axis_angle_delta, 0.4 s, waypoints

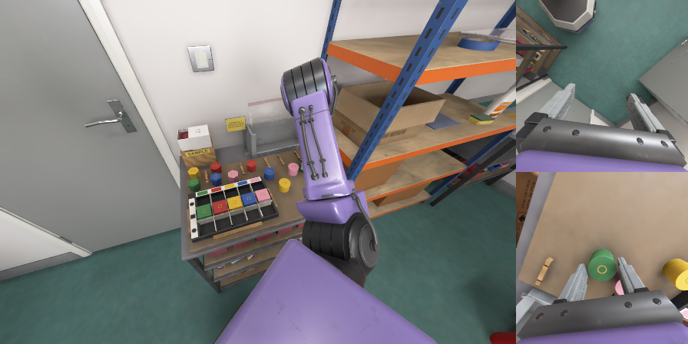R 300 -658 820, 0 0 -100, -23 97 0, 56. L 429 402 1100, 0 0 -100, 0 100 0, 94. Base. Head -50 47. Camera 101 -62 1379, 44 -53 -73, -77 -64 0

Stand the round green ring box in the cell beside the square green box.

right position: 0.0 0.0 -0.1; rotation: -0.65 -0.35 0.68 0.2; gripper: 4.5
left position: 0.0 0.1 0.0
base: 0.0 0.0 0.0
